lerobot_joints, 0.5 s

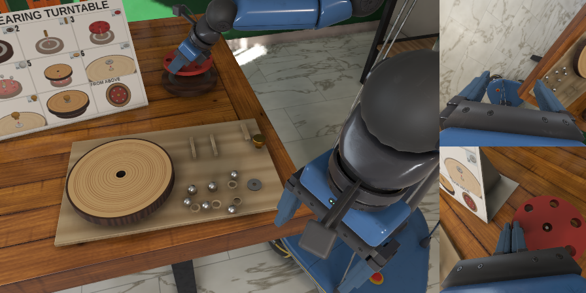R joints 30 -8 98 -22 -55 -146, 418 -489 89, 34 -55 -76, -84 -54 0, 6. L joints -5 18 97 5 -109 -168, 553 158 211, 10 -9 -99, 9 -99 10, 94. Torso joints 757. Base. Camera 760 265 584, -38 -60 -70, -84 55 -1
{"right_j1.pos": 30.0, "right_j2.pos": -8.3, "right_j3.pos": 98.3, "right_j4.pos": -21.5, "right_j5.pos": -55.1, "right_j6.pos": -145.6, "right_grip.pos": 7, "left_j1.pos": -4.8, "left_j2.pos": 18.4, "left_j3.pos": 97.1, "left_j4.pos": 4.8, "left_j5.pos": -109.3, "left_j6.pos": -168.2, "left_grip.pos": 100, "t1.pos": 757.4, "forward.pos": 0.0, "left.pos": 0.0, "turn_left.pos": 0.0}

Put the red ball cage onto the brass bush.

{"right_j1.pos": 29.3, "right_j2.pos": -7.8, "right_j3.pos": 96.6, "right_j4.pos": -22.8, "right_j5.pos": -54.9, "right_j6.pos": -143.9, "right_grip.pos": 0, "left_j1.pos": -4.7, "left_j2.pos": 18.4, "left_j3.pos": 97.2, "left_j4.pos": 4.8, "left_j5.pos": -109.3, "left_j6.pos": -168.2, "left_grip.pos": 100, "t1.pos": 757.4, "forward.pos": 0.0, "left.pos": 0.0, "turn_left.pos": 0.0}
